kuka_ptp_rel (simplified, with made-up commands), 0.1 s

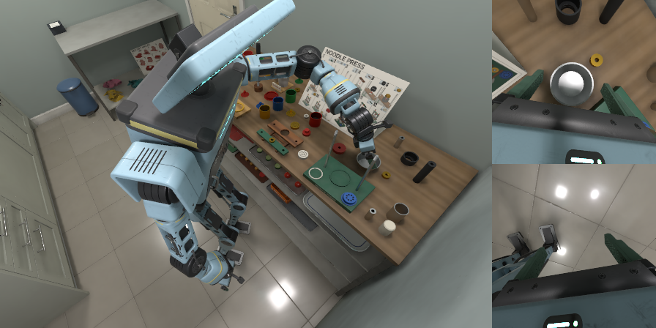R joints 19 23 -73 39 25 -20 51, 118 -300 393, 0 0 -100, -2 -100 0, 110. L joints 105 31 -106 80 -116 57 64, 656 206 932, 50 3 -87, 6 -100 0, 110. Torso joints 476. Base. Camera 365 -496 1716, -21 56 -80, 96 26 -8

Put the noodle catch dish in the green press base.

R: PTP_REL {A1 -0.02, A2 0.01, A3 0.02, A4 0.02, A5 -0.06, A6 -0.01, A7 0.03}
L: PTP_REL {A1 -0.84, A2 -0.25, A3 -0.15, A4 -0.48, A5 -0.69, A6 -0.64, A7 0.34}
